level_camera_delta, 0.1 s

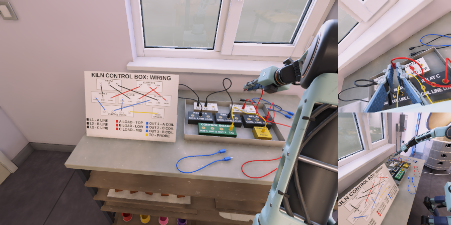R 377 402 679, -16 66 73, 92 37 -13, 11. Base. Camera 588, 0 63 77, 100 0 0

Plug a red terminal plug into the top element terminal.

R488536509497483474489 B500500500
